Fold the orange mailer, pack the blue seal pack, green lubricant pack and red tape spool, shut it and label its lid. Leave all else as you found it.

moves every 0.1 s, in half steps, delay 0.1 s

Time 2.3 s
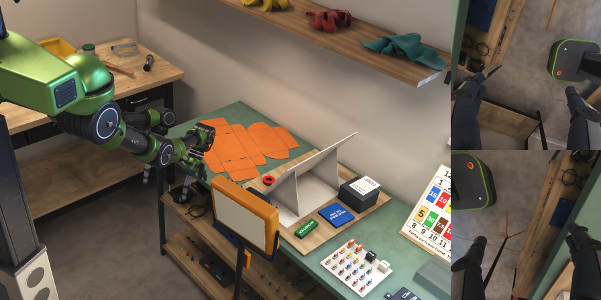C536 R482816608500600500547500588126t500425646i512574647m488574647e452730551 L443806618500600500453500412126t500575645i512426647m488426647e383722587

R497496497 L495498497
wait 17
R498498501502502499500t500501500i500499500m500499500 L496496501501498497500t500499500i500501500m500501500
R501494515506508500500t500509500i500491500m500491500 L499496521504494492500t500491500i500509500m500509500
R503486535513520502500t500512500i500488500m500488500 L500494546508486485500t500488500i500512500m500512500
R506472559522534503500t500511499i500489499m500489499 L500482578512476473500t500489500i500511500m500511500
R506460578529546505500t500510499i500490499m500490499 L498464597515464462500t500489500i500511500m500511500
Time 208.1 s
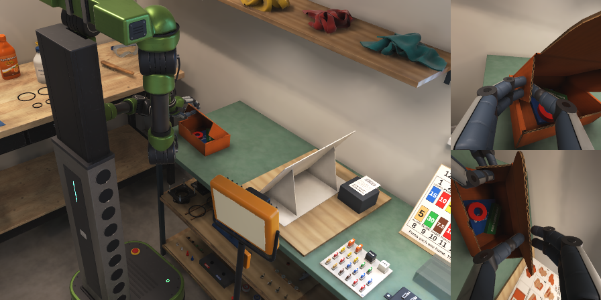C536 R477781702571546554536411528009t500490645i512517646m488516647e453762594 L466804731593521530533488406000t500509645i512493646m488491646e368761662

Rt500501500m500499500
Rt500507496i500493498m500492498
Rt500515492i500486496m500486495
Rt500520488i500483493m500483492
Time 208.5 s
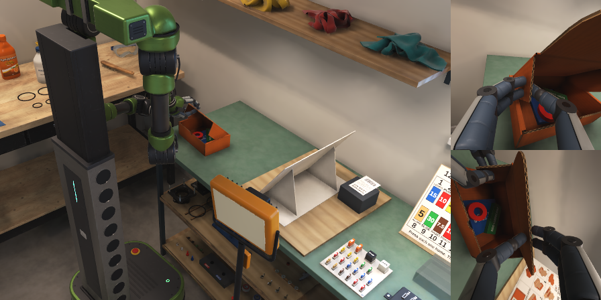C536 R477781702571546554536411528001t500495644i512514645m488512646e453762594 L466804731593521530533488406000t500509645i512493646m488491646e368761662

Rt500517490i500487494m500485493
Ri500487494m500485493
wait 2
Lt500495498i500501500m500504498
Lt500501500i500501500m500501500
Lt500502500i500498500m500499500
Lt500503500i500497500m500497500
Lt500503500i500496500m500496500
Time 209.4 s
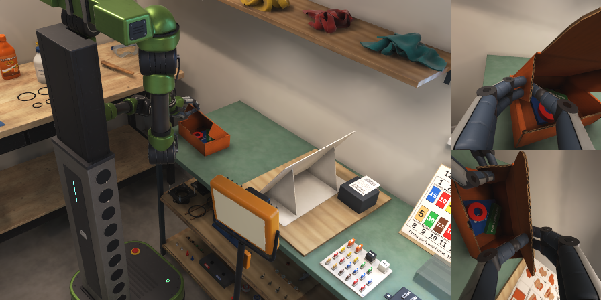C536 R477781702571546554537411528000t500497643i512511645m488511645e453762594 L467804731593521530533488406004t500511645i512491646m488489646e368761663

Lt500508500i500492500m500491500
Lt500508500i500492500m500493500
hold
hold
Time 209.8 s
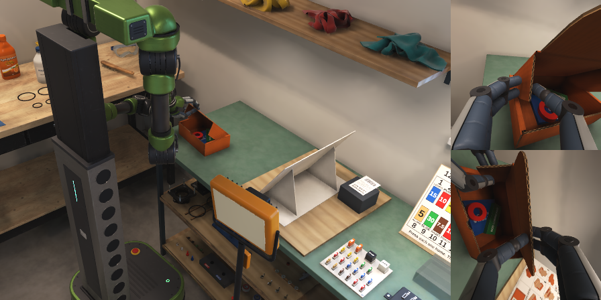C536 R477781702571546554537411528000t500497643i512511645m488511645e453762594 L467804731593521530532488406019t500519645i512483646m488482646e368761663

Li500498501
L492498494
L481496487
L463492478
L445488472
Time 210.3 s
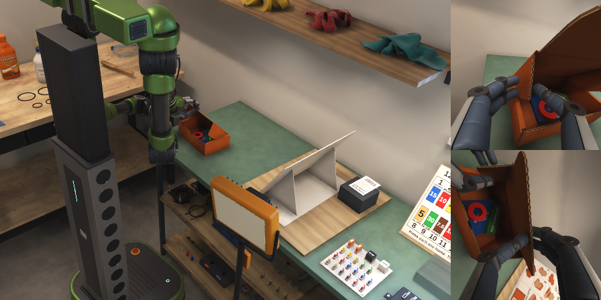C536 R477781702571546554537411528000t500497643i512511645m488511645e453762594 L465804730593521529532488406022t500520645i512481647m488481646e367761660

L439478499490504503500t500509501i500491500m500491501
L445466551473510509500t500514501i500486500m500486501
L470452602458516520500t500512500
L503448633451518531500
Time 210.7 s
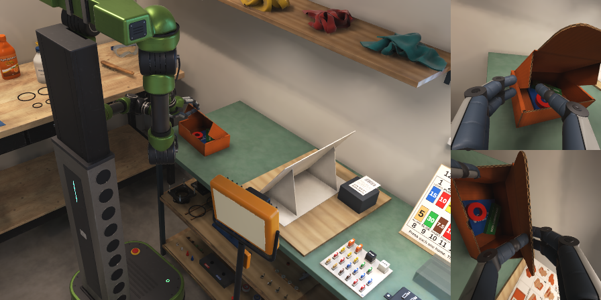C536 R477781702571546554536411528000t500497643i512511645m488511645e453762594 L456800731593525525530481407041t500530646i512472647m488472647e369761661

L546450628453518545500
L588460602464514556500t500501500
Rt500515492i500486494m500484493 L623474561475510567500
L643488521487506571500
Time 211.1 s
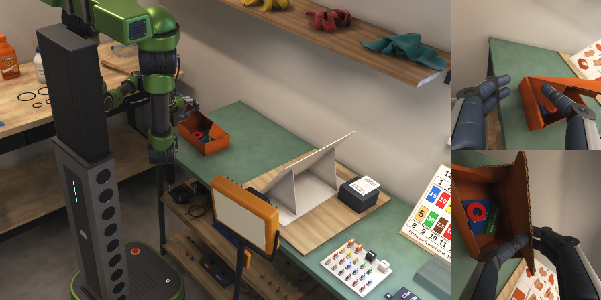C536 R477781702571546554536411528000t500497642i512512645m488511645e453762594 L464794751585552507528465410049t500534646i512467647m488468647e380761686

L653504484494502571500
L652518457498500572500
L643532437498500572500
L632544419498500572500
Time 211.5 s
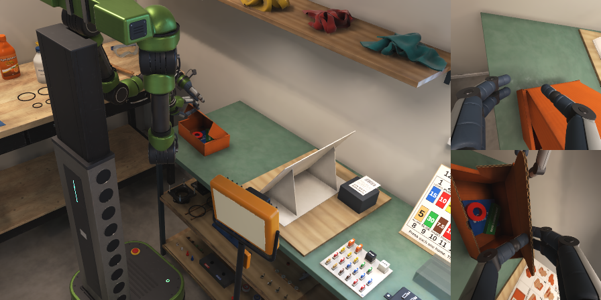C536 R477781702571546554536411528000t500497643i512511645m488511645e453762594 L487796749558581502538475411049t500534646i512467647m488468647e396755698

R499504496507500489500 L614556404498500570500
R496510493519500475500 L598566393495502569500
R493516492533500458500 L567566402495502556500
R492518490540500447500 L532558429499502536500
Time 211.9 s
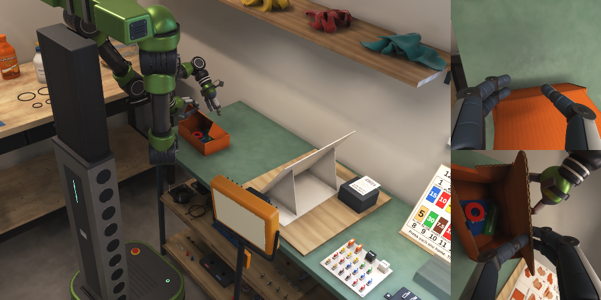C536 R477781702574538556530407523000t500497643i512511645m488511645e453762590 L505806734521598499545489411049t500534646i512467647m488468647e417746701

R493518492544498442500 L502544460502502518500
R492518494544498442500 L487526479504500507500
R491518497543498444500 L486510490503500503500
R491518499540498447500t500514493i500484492m500482491
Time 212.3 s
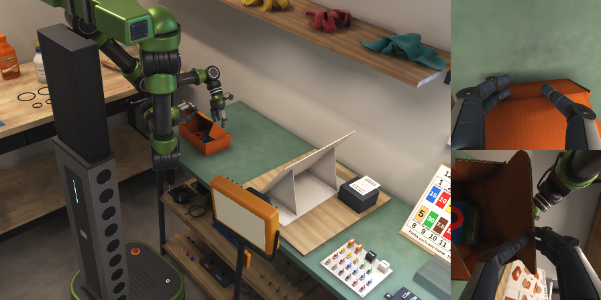C536 R477784701580500560499400500000t500497642i512513646m488512646e456761585 L507814727509600500545496411049t500534646i512467647m488468647e420745699

R493520498536498450500
R496520499534498455500
R496520499526498464500
R493522498519498475500
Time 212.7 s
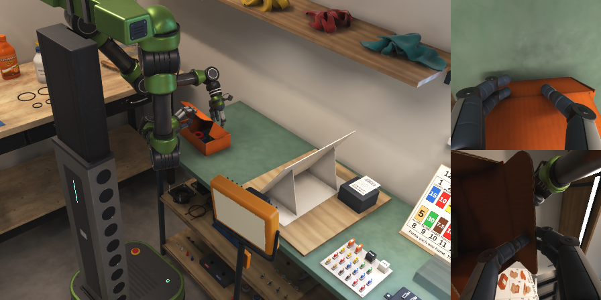C536 R476786701576467556473406481000t500497642i512514646m488513647e455762588 L506814727509600500546496411049t500534646i512467647m488468647e419745699

R493524498512498486500
R495526497504498494500t500513494i500482491
R499528498500498500500 Lt500501500
R503530501496500506500
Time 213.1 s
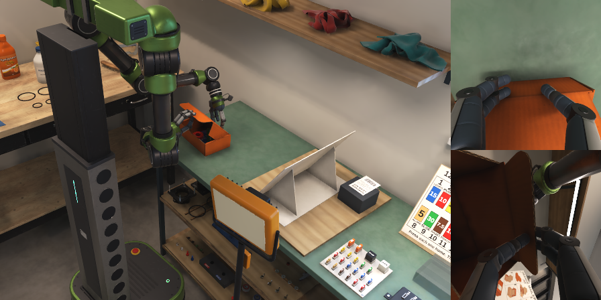C536 R475790700572458555466409474000t500498642i512513646m488513646e454762591 L506814727509600501546496411049t500534646i512467647m488467647e419745699

R506532504494500508500
R508530506492500509500 Lm500499499
R513528508492500509500
R514524510492500509500 L497498497
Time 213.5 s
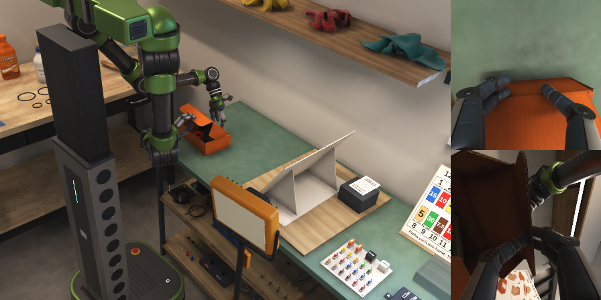C536 R476795701573462556469408477000t500498643i512512645m488512645e453762592 L506814727509600501546497411049t500534646i512467647m488467647e420745699

R513520508
hold
hold
Rt500515492i500485494 Lt500502500
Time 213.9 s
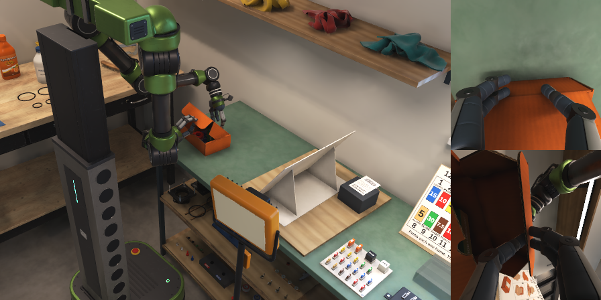C536 R478797702574465557472406479000t500496644i512511644m488511645e453762593 L506814727509600501546497411050t500534646i512467647m488467646e419745699

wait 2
Rt500508496i500493497m500491497
Rt500500499i500499500m500499500
Rt500499500i500501500m500501500 Lm500501501
Rt500498500i500502500m500502500
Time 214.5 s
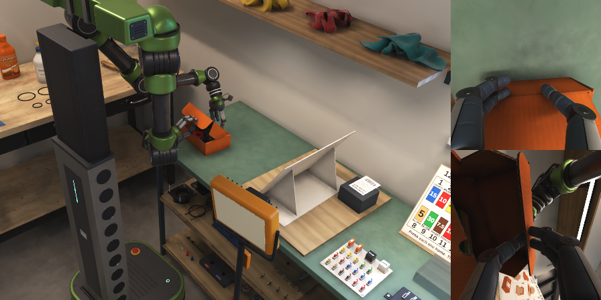C536 R478798702574465557472406479000t500495644i512512645m488512645e453762593 L506814727509600501546497411050t500534646i512467647m488467646e419745699

Rt500497500i500503500m500503500 Lm500501500
Rt500489500i500506500m500506500
Rt500489501i500508501m500507501
Rt500491501i500508501m500506501
